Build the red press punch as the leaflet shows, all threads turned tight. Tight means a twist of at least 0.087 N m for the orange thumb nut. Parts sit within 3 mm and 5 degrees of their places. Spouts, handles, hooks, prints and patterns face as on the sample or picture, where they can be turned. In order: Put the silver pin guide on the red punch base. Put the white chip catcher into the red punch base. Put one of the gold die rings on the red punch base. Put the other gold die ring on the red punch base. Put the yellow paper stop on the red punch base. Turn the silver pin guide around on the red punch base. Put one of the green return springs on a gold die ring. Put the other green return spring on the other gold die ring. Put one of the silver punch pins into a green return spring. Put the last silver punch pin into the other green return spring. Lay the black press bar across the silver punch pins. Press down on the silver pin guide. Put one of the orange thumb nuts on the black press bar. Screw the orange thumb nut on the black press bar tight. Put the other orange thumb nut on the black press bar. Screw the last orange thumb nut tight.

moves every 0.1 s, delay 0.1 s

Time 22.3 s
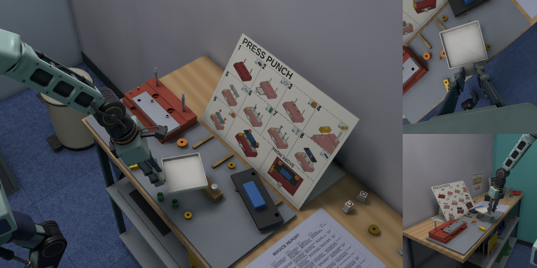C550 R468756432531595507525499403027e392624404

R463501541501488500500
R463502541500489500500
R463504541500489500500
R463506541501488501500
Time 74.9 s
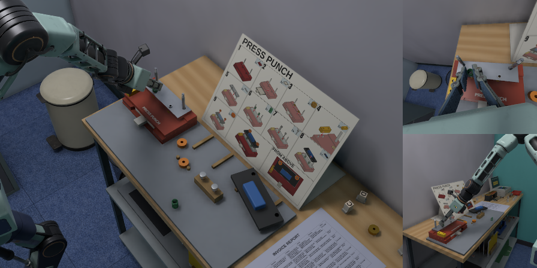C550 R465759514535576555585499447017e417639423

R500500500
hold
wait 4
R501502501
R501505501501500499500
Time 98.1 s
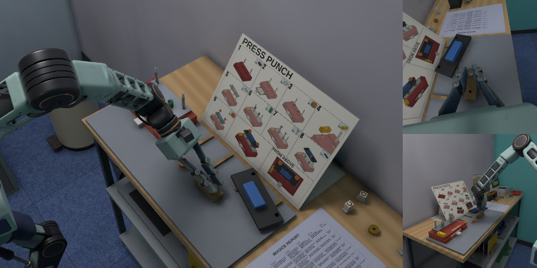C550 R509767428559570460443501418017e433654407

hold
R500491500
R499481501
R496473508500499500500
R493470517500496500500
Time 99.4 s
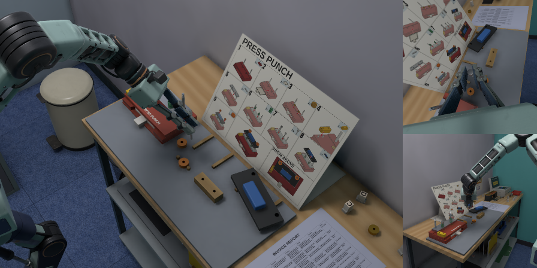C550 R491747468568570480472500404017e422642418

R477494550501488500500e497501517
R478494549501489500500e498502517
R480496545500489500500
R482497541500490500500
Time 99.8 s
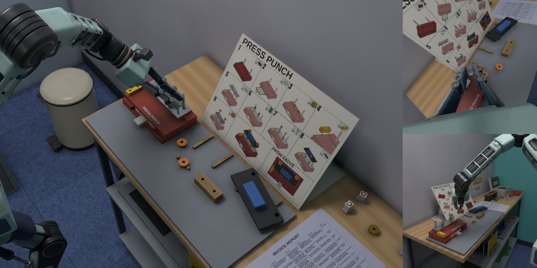C550 R481745489571570492489500401017e421643425

R485500531500493500500
R490502520500495500500
R496504510
R499504504
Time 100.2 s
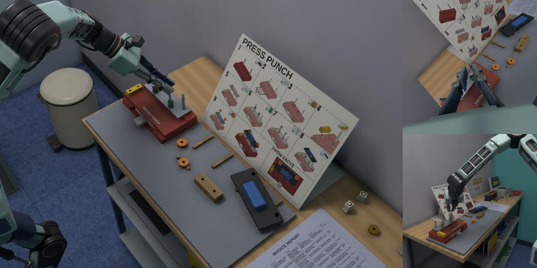C550 R476745499571570497497499400017e421645430

R500503500501500500500
hold
hold
hold
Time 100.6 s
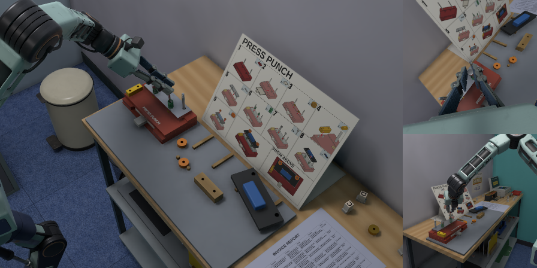C550 R476746499571570498497500400017e421645430

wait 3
R502504500500500502500
R503509500500500503500
R502513500
R500514500
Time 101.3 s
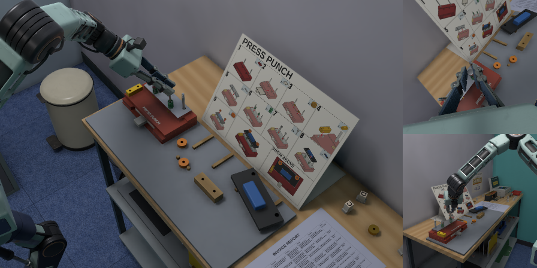C550 R477749499569572498496500400017e423647431

R499510501
R499507500
R500506500
R500505500
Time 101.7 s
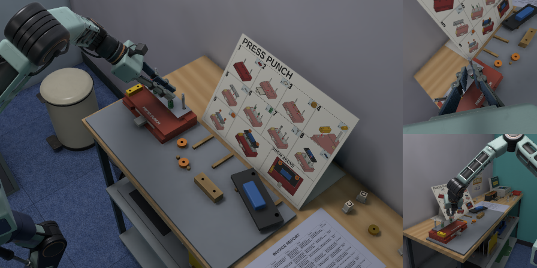C550 R477753499569572498497500400017e424649432

R500503500
hold
hold
hold
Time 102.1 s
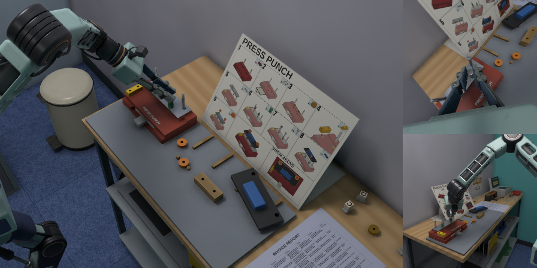C550 R477754499569572498497500400017e424649432

R500503500e504504499
R500506500
R500507500
R500505500499500500510
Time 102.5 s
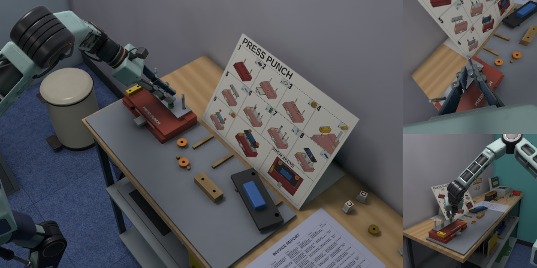C550 R477756499569572498497500400017e426651433

R500503500499500500509
hold
hold
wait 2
R497492500
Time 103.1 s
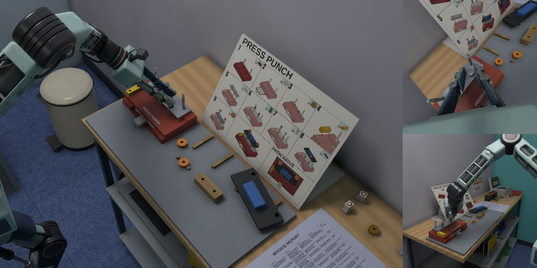C550 R477757499569572497497499400026e426651433

R496483498
R500476488500498501500
R507475477500497502540
R517481466501495502540
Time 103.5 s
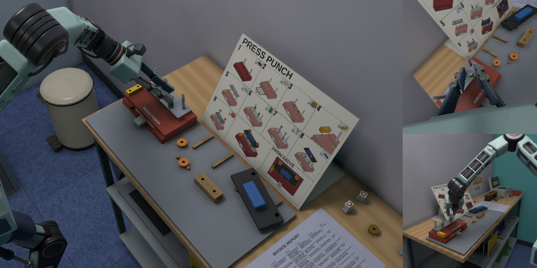C550 R476749496569573499499499400026e421644426

R525490460500494502540e490484459
R530496457500494503540e493489460
R531500457500494503540e495492464
R530503458500494502534e496496468
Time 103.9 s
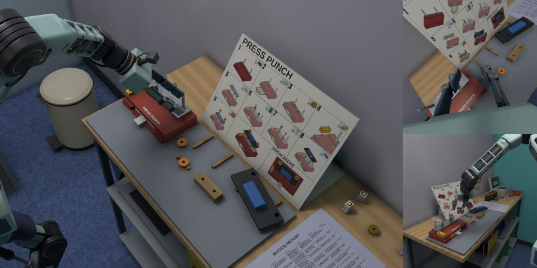C550 R488745479566575505507500400070e417638409

R530505459500494502500e498500470
R531506459499494502500
R532506459499494502500
R532507460500494502500
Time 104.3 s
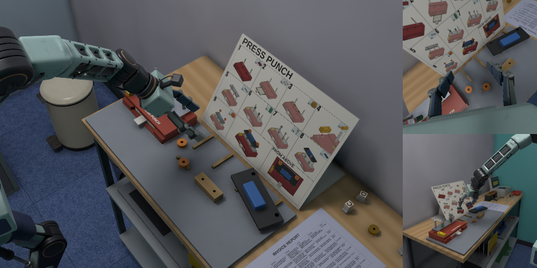C550 R501747460562577510517499401096e417639396

R532508459500494502500
R531509459500494502500e508514471
R531509459499494502500e510519468
R532509459499494501500e512524465
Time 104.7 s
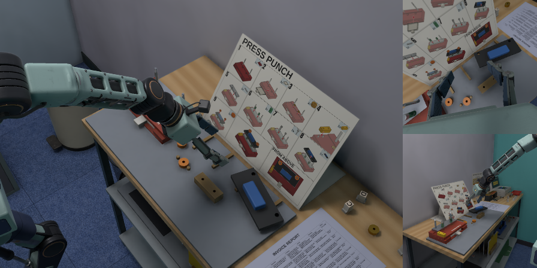C550 R515751442558580515526500403096e421645384

R532510461499494501500
R530511465500494501500
R526512469500495501500
R519512479499496501500
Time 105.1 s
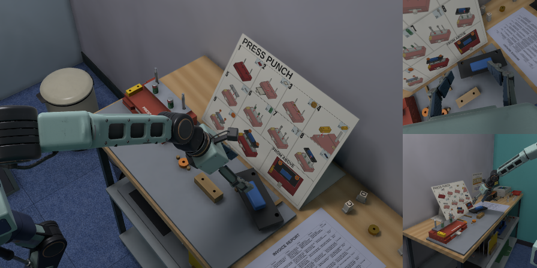C550 R528756426555581520534500406096e426659368

R513511488
R507508496
R502505499
hold
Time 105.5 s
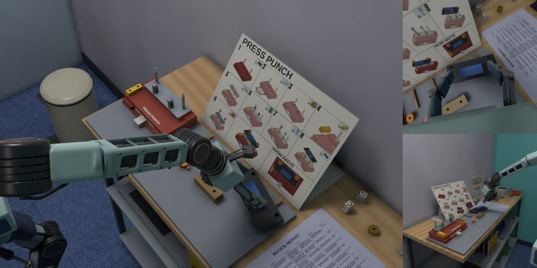C550 R533760421553582521537500407096e428664366

R500501500
hold
hold
hold
R502508501
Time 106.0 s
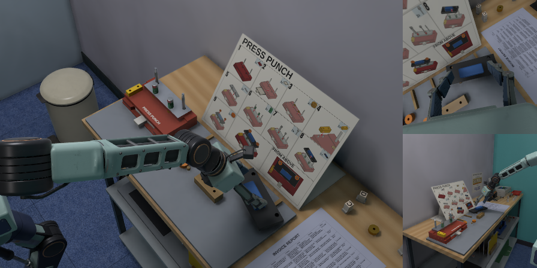C550 R533760421554582521537499407096e429664366

R504516502
R506519502
R505517502
R503514501
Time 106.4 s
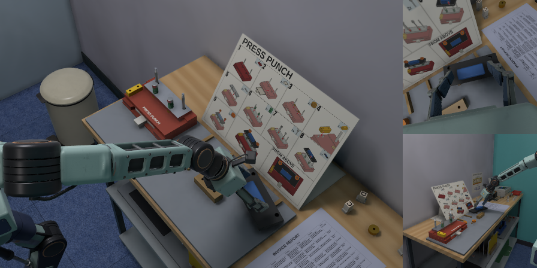C550 R535768422554582521537499407096e432668368

R502508501
hold
hold
hold
